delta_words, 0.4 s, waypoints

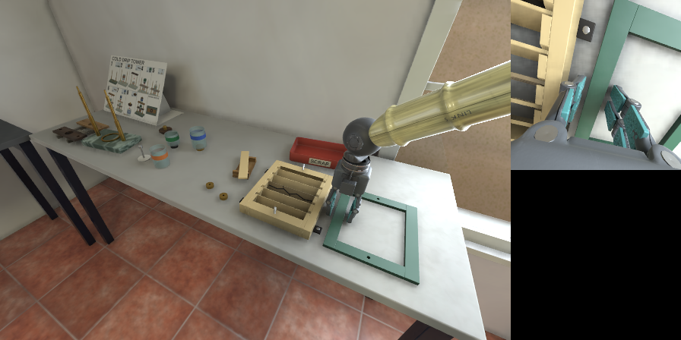R 244 476 462, 0 100 0, 88 0 -48, 45. Base. Camera 498, 0 59 81, 100 0 0

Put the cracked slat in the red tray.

R left 4 up 51 away 4 tipaway 0 close 29 B500500499
